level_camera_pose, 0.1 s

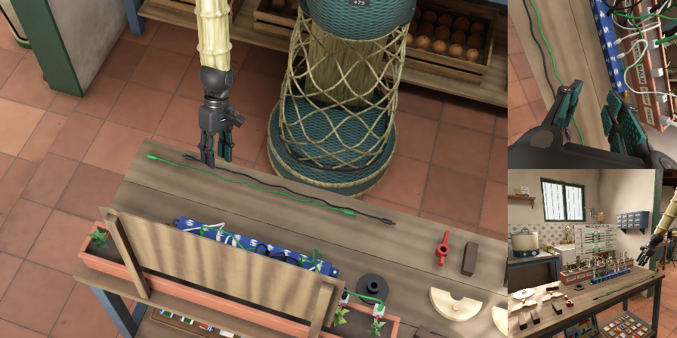R -105 1360 872, -4 88 -48, -76 -33 -55, 44. Base. Camera 2308, 0 85 52, 100 0 0
R474840468496588452424467445044 B500500500

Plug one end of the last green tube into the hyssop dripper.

R461840474499593463431473433044
